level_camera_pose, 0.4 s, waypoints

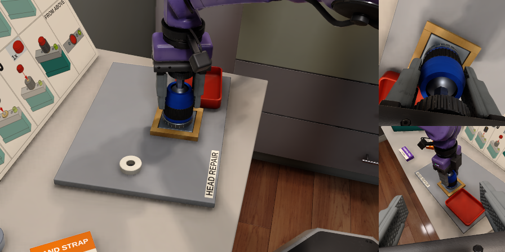R 171 260 849, -54 50 -68, -79 -2 62, 94. L 13 498 677, 0 100 0, -99 0 -13, 52. Base. Camera 570, 4 64 77, 100 -6 0
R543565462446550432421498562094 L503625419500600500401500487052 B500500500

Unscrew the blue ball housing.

L503625419499600500455500411042
